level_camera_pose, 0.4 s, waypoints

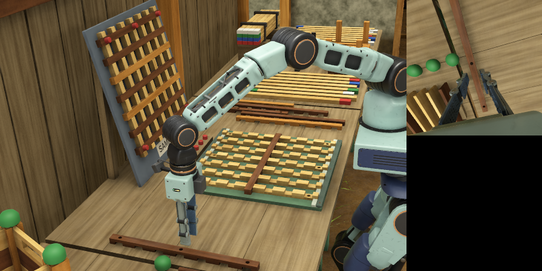R -81 797 1139, 0 100 1, 36 -1 93, 34. Base. Camera 873, -2 42 91, 100 6 0
R480699535500600501536499593034 B500500500

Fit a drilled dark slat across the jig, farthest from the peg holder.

R480712534500600501536499593034
